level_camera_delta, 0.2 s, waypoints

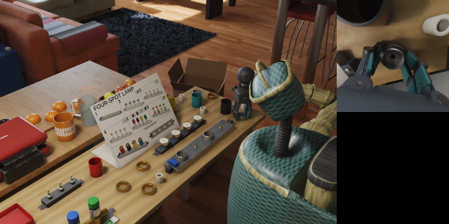R 374 1099 1694, 1 100 0, 97 -1 25, 54. Base. Camera 1120, 0 54 84, 100 1 0

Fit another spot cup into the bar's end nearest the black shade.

R500496500500500500490
